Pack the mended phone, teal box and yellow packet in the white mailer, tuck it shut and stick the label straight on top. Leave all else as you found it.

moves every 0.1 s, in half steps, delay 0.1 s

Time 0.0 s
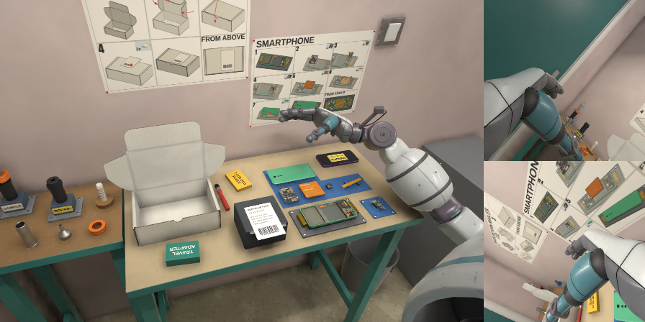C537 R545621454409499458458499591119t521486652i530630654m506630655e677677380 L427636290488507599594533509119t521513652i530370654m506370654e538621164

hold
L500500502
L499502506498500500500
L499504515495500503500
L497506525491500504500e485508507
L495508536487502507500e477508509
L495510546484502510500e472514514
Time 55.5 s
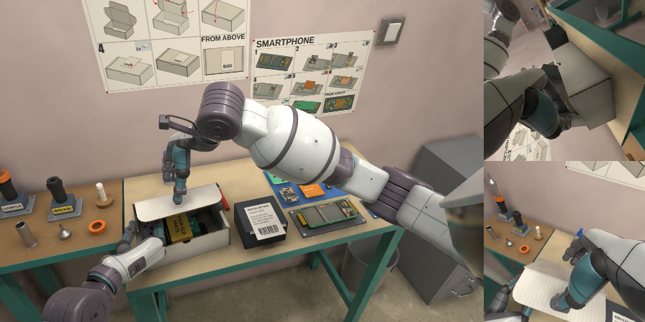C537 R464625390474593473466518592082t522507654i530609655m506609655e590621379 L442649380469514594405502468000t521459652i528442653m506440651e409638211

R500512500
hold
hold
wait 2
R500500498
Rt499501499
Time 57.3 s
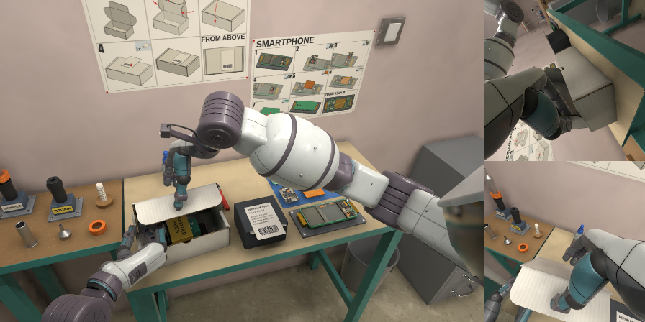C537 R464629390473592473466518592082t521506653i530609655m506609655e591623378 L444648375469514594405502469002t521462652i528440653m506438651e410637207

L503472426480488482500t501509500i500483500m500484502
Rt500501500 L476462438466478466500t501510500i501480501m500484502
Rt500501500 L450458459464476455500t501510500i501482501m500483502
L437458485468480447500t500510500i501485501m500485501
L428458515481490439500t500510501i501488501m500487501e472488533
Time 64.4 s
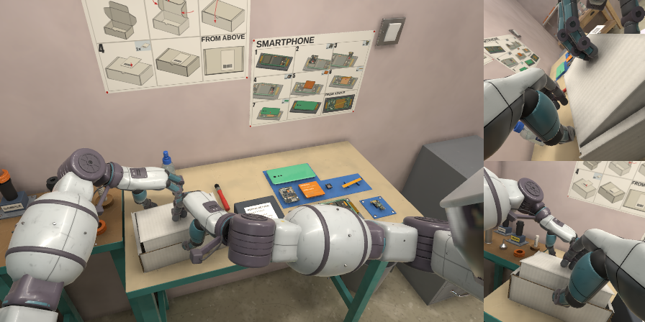C537 R468649378454586523466459585057t522516653i530590654m506597655e612645365 L449660414518594530409528468050t522477653i530407655m506407654e416639284

R504528491502500502500t499500500m499504500
R503528495504500501500t500502500e512510491
R502524498504500501500i500501500m499500500e509506494
R500520500m499498500
R500516500
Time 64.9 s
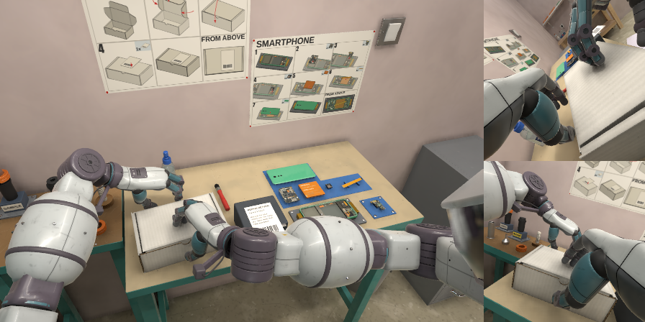C537 R469655376454585526466456583068t521514653i530600655m506605654e614648363 L449660414518594530409528468050t522477653i530407655m506407654e416639284

Rm499496500
R500508502
Rm500494500
hold
R500504500m500493501 L498498502
R503494495m499492501 L493478508
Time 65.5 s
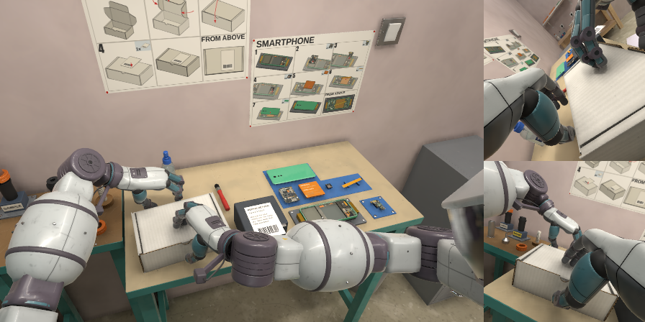C537 R469657375453584526466456583068t521514653i530601655m506605654e614648362 L449660414518594530409528468050t522477653i530407655m506407654e416639284

R510484488500502500500t500501500i500498500m499496500 L488454509
R539482481515508501500t500505500i500495500m500496500e523506493 L480438492500498500500
R569486479531514504500t500508500i500492500m500497500e547514482 L475436470501494504500t500499500i500503500m500502500
R595496478546518505500t500511500i500490500m500493500e569522469 L481450447500480510500t500495500i500506500m500505500
R608506479554522505500t500511500i500489500m500490500e579526459 L492466432499468515500t500492500i500509500m500508500
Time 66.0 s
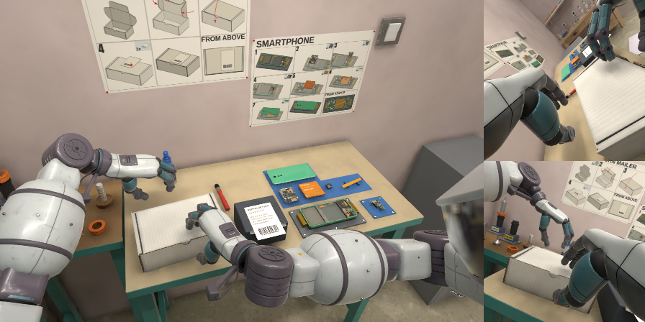C537 R480653372454579542473443578056t522520653i530595655m506598655e619650360 L444647411515594531410526465048t522477653i530409655m506408654e413634284

R615512482558524504500t500510500i500488500m500489500e582522454 L502480424500460518500t500489500m500510500
R615514482560524504500t500510500i500493500m500489500e581516456 L506486423500456520500t500490500i500506500m500505500
R613516484560524504500t500510500i500493500m500489500e575512458 L507492435500462518500t500497500i500505500m500505500
R609516485558524504500t500503500i500495500m500494500e567508461 L506494452501472512500t500497500i500504500m500503500
R592512489548520504500t500504500m500495500e553502470 L503498477501484506500i500503499m500501499
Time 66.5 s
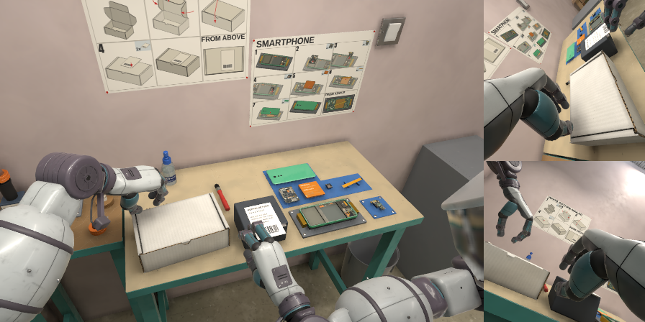C537 R511654369465543583489410542026t522535654i530581655m506582655e641655349 L444642392487594531425511434027t522466653i530419655m506418654e402629259

R568510492537516502500t500503499i500496499m500498499e537500480 L501502494t501488497i500509497m500504498
R536506498523510501500t500509498i500494498m500496499 Lt500499500i500501500m500501500
Rt500501500i500500499m500499500 Lt500496499i500502500m500501500
R500500500i500502500 Lt500490498i500506499m500503500
Lt500501500i500499500m500499500
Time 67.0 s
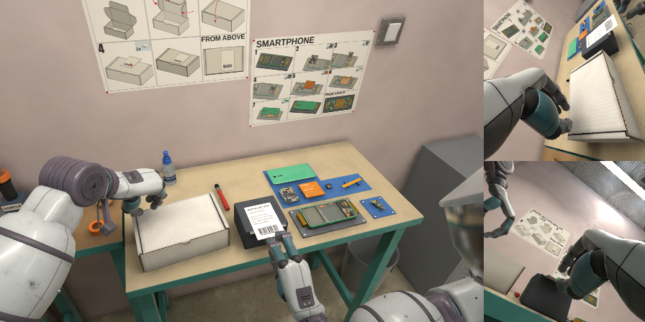C537 R523655368472522593494403521014t522541652i530574654m506577654e650655345 L444642390484594530428510431018t522461652i530423654m506421654e401628256

R500500502 Lt499505501i500496501m500499501
R497502515 Lm500498501
R493504526
R491504533
R491504533
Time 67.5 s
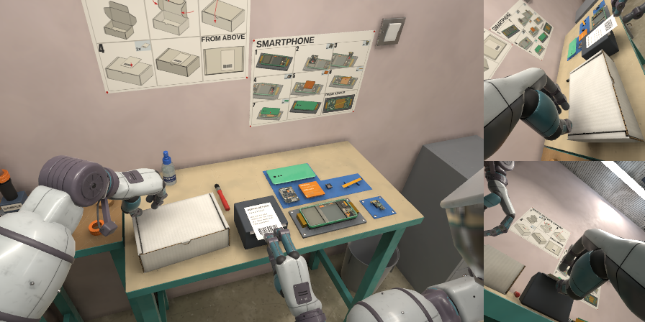C537 R522655371472522593494402521019t522538653i530578654m506578655e649654345 L444642390484594530428510431022t521463653i530421655m506420654e401628256

R492504530e493492514
R494504528e493492514
R496502517e495496507
Re498498500
R500500500
